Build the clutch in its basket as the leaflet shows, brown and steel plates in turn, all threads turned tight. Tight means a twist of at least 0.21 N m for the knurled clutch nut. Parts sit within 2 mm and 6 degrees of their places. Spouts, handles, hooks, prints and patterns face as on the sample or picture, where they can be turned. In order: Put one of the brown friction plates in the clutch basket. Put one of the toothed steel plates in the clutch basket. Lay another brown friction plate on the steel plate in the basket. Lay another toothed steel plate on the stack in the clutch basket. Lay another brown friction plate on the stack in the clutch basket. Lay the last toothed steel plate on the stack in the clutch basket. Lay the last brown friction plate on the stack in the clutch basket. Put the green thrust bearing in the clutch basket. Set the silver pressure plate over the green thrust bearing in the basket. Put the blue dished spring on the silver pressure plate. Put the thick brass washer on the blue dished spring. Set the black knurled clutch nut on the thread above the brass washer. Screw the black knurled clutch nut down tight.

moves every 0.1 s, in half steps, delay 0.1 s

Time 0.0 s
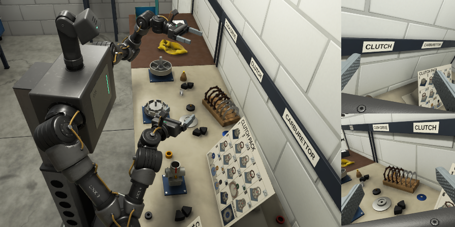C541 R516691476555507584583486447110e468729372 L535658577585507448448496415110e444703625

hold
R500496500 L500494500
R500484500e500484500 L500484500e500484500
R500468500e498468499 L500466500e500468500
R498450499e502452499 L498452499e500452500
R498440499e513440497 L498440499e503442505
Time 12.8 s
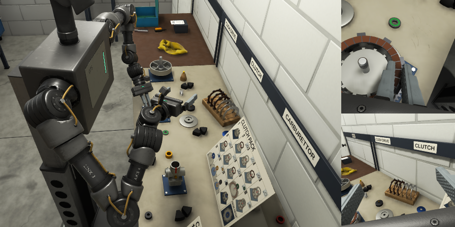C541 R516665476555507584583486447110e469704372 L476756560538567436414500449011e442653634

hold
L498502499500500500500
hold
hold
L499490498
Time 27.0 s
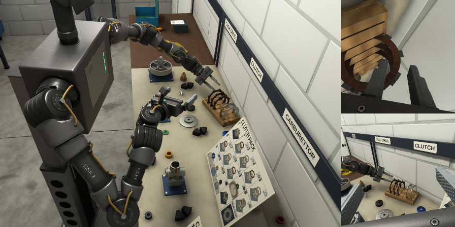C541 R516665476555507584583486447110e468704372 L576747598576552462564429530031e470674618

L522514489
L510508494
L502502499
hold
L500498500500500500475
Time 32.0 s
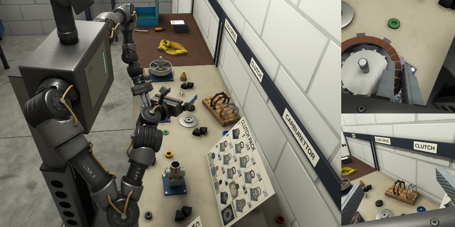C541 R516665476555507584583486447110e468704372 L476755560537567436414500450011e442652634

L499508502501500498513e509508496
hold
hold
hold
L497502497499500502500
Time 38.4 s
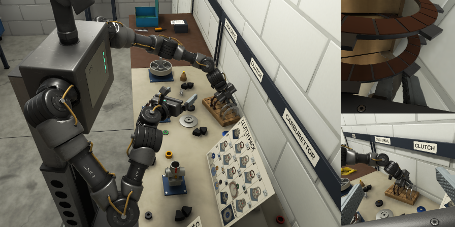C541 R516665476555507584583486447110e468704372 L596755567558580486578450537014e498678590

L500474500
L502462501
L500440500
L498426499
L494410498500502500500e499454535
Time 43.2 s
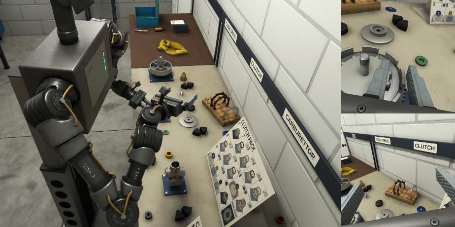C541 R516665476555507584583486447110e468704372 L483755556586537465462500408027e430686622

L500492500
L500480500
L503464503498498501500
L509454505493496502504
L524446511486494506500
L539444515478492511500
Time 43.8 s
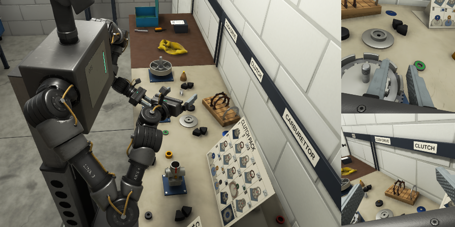C541 R516665476555507584583486447110e468704372 L484750557586538465463498407027e431682624

L561450526466486517500
L578460532454480522500
L596474542444476528500
L608484545439472531500
L615492549436470534500
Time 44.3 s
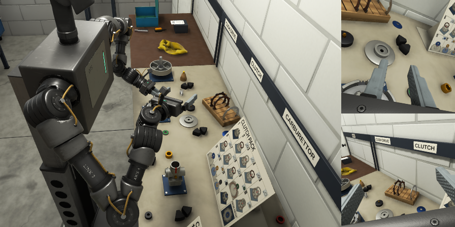C541 R516665476555507584583486447110e468704372 L499739563584540464478465409031e438667630

L617492549436468536500
L616494551436468536500
L615494551436466536500
L615494551436464536500
L615494549436464536500
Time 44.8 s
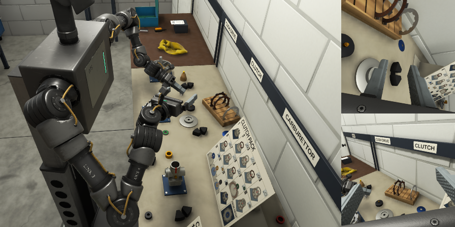C541 R516665476555507584583486447110e468704372 L528738575582545463515422439031e446659632

L615494549436464536500
L615494549438464537500e544516485
L609498547442464536500e551520481
L604502544445466534500
L589510537453470528500
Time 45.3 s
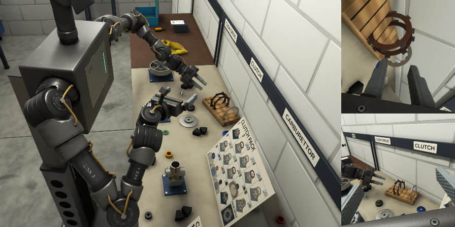C541 R516665476555507583583486447110e468704372 L556736587579549463551414494031e455662629

L574516531462474523500
L550524520472482517500
L534522514482488512500
L517522507490492506500
L507516504498496501500
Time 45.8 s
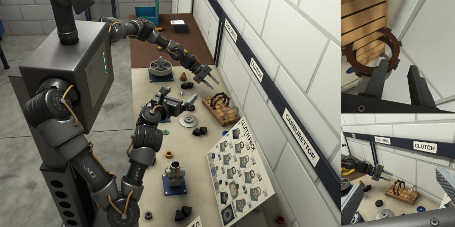C541 R516665476555507584583486447110e469704372 L572741594576552462564428529031e465670622

hold
hold
hold
L505504495
L513510491
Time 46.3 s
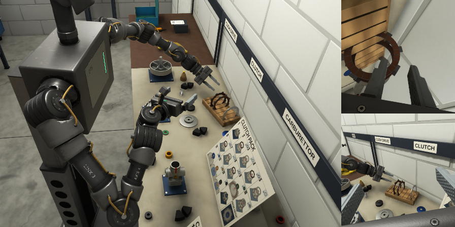C541 R516665476555507584583486447110e469704372 L573743594577552463564429531031e466671621

L525518484
L536524481
L541528478
L541528480
L532522484
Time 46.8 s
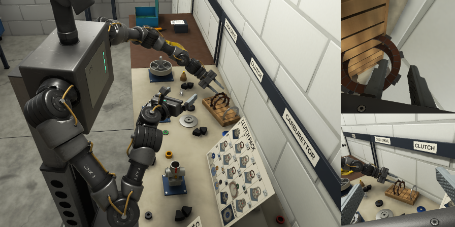C541 R516665476555507584583486447110e469704372 L581748590577552462563429531031e472676615

L520516489
L510506494
hold
L500500500
L498500499500500500475
hold
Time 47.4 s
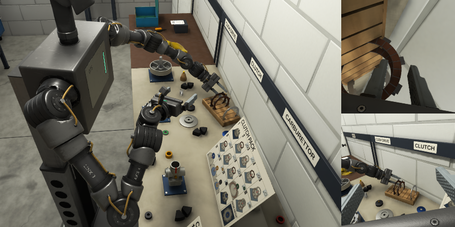C541 R516665476555507584583486447110e469704372 L584751588577552463564429531031e477680610

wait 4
L500500500
hold
hold
L500494500
L500488500
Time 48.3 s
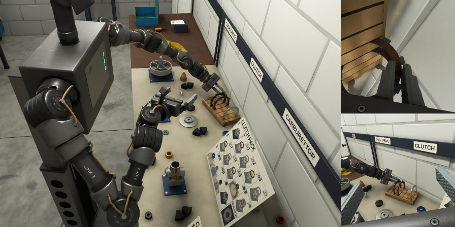C541 R516665476555507584583486447110e469704372 L584751588577552463564429531011e477680610

L500472500
L500456500
L500432500
L498414499500502500500
L494402498502504499500
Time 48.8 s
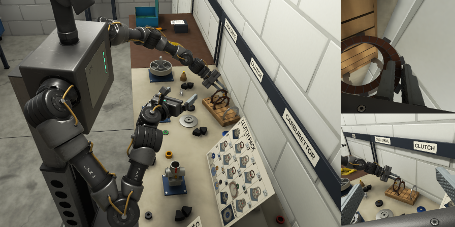C541 R516665476554507584583486447110e469704372 L584743588577552463564429531011e475675614

L485406496507508498500
L467420491516514496500
L446442487525524492500
L420474480537536487500
L401498474547546482500
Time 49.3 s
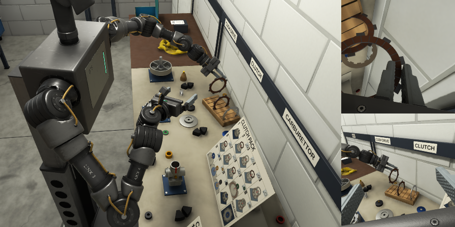C541 R516665476554507584583486447110e469704372 L579723587575554461564425518011e468662623

L386518470552554479500
L378524468554558478500
L377530465553562475500
L377530465551562473500
L377530465549564472500
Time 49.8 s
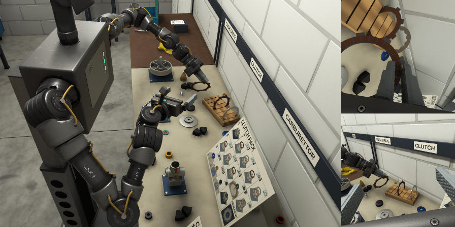C541 R516665476554507584583486447110e469704372 L552726580566560455544420459011e455652631

L374530467548564470500
L374530467546566469500
L376530467543566466500
L378528468541566466500
L376528467539566465500
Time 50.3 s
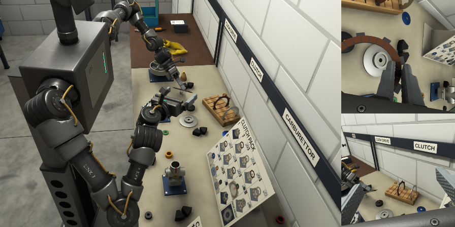C541 R516665476554507584583486447110e469704372 L521733572555564447491441420011e445644634

L376528467537566463500
L376530467536568462500
L382532469534566462500
L392536472529560464500
L409542475521550470500
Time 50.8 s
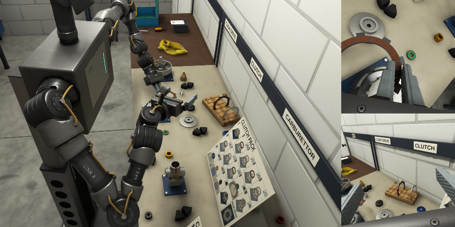C541 R516665476554507584583486447110e469704372 L492740565544567439434477428011e441641635

L428550482515538475500
L456552488511526484500
L477548494507514491500
L490536497503506497500
L496524499
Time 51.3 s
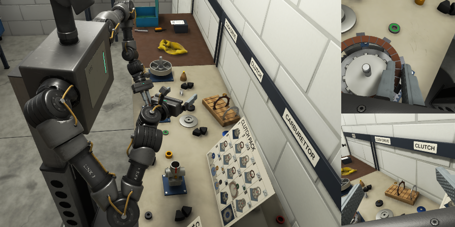C541 R516665476555507584583486447110e469704372 L476751560537567436414499449011e441649634

L500512500
hold
hold
hold
L500502500
L500506500
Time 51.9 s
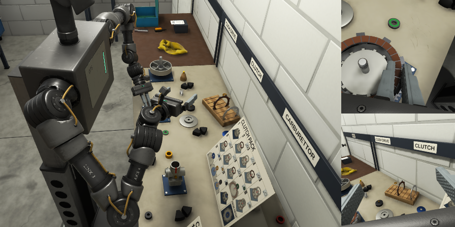C541 R516665476555507584583486447110e469704372 L476755560537567436414499450011e442652634

L499508502501502498500
L499506502501502498513
hold
hold
hold
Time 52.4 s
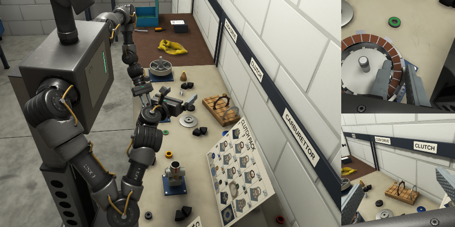C541 R516665476555507584583486447110e469704372 L476756561537567435413500450024e442653634

hold
hold
hold
hold
L500492500
L500480500
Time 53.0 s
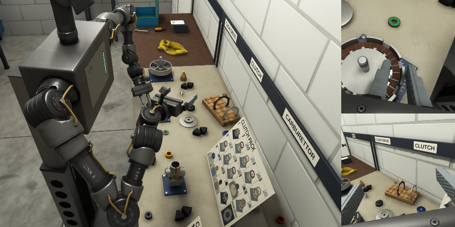C541 R516665476555507584583486447110e469704372 L476756561537567435413500450024e442653634

L502460499499498502500
L506446500499496504511
L520436502496490507500
L537434502492482514500
L560440500487468523500
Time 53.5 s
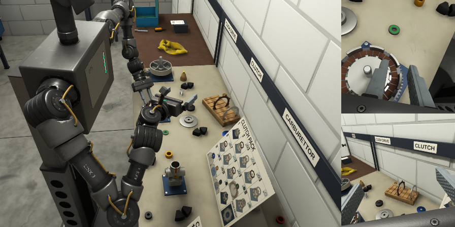C541 R516665476555507584583486447110e469704372 L477746561537567436415498448035e441645635

L581452502483458533500
L603470504477446539500
L619484506473438544500
L627490506468432547500
L629492507466430547500
